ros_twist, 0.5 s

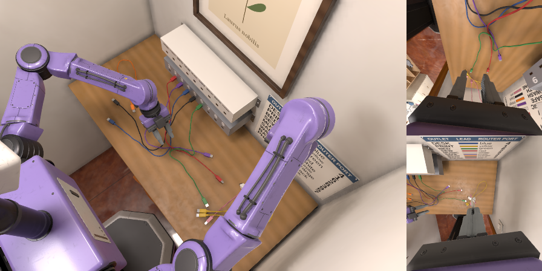R 595 -234 543, 4 1 -100, 19 -98 0, 4. L 461 117 219, -2 -47 -88, 100 -2 -1, 34. Base. Camera 290 -302 1220, 26 31 -91, 78 -63 1

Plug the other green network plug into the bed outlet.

right_twist: {linear: {x: 0.000, y: -0.001, z: 0.001}, angular: {x: 0.00, y: 0.00, z: 0.00}}
right_gripper: {position: 0.000}
left_twist: {linear: {x: 0.000, y: -0.150, z: -0.086}, angular: {x: -0.02, y: 0.00, z: -0.10}}
left_gripper: {position: 0.034}
cmd_vel: {linear: {x: 0.000, y: 0.000}, angular: {z: 0.000}}
